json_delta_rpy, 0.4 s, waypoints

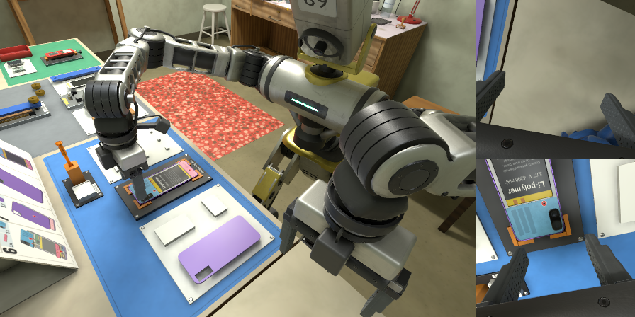R 500 -166 69, 0 0 -100, 12 99 0, 65. L 450 250 177, 0 0 -100, 0 100 0, 110. Base. Camera 661 275 523, -56 -49 -66, -68 73 4

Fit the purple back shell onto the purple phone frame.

{"right": {"position": {"x": -26.0, "y": 113.0, "z": -11.2}, "rotation": {"roll": -0.1, "pitch": 0.1, "yaw": -0.1}, "grip": 0.69}, "left": {"position": {"x": 0.1, "y": 0.0, "z": -0.1}}, "base": {"forward": 0.1, "left": 0.1, "turn_left": 0.0}}
